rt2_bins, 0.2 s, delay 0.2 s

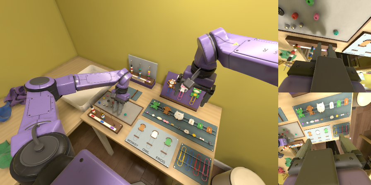R 487 39 287, 0 0 -100, 0 -100 0, 94. L 397 365 55, -43 -1 -90, 2 -100 0, 23. Base. Camera 117 42 653, 57 36 -74, 53 -85 0

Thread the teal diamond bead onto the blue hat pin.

0 128 128 128 128 128 128 0 130 125 126 128 128 128 191 128 128 128
